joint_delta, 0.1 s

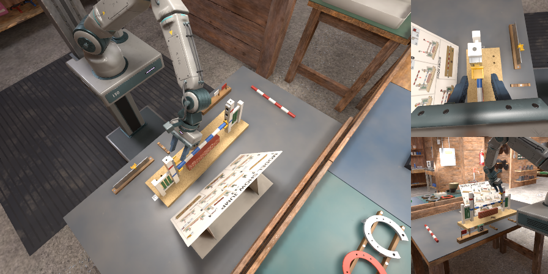R joints -32 50 -41 97 -1 41 92, 612 -83 979, 1 -52 -86, -100 -3 1, 44. Torso joints 610. Base. Camera 933 -243 1686, -36 34 -87, 73 69 -3

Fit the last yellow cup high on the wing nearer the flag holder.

R473467490567471437475500 B500500500
